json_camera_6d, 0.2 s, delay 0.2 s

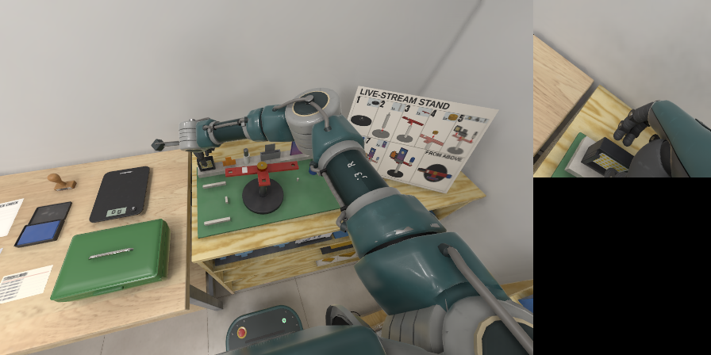R -230 -71 736, 0 59 81, -22 -79 58, 35, tips 15 22 124, 24 71 125, 6 72 125, -10 40 66, -21 39 60. Base. Head -13 53. Camera 630, 0 -60 -80
{"arm": {"position": [-0.230, -0.071, 0.736], "rotation": [-0.977, 0.173, -0.128, -0.215, -0.787, 0.578], "gripper": 0.035, "thumb": [0.015, 0.022, 0.124], "index": [0.024, 0.071, 0.125], "middle": [0.006, 0.072, 0.125], "ring": [-0.010, 0.040, 0.066], "little": [-0.021, 0.039, 0.060]}, "base": [0.000, 0.000, 0.000], "head": [-0.226, 0.926]}

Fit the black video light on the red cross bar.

{"arm": {"position": [-0.230, -0.071, 0.736], "rotation": [-0.977, 0.173, -0.128, -0.215, -0.787, 0.578], "gripper": 0.021, "thumb": [0.015, 0.027, 0.124], "index": [0.024, 0.062, 0.125], "middle": [0.006, 0.063, 0.125], "ring": [-0.010, 0.040, 0.066], "little": [-0.021, 0.039, 0.060]}, "base": [0.000, 0.000, 0.000], "head": [-0.225, 0.926]}
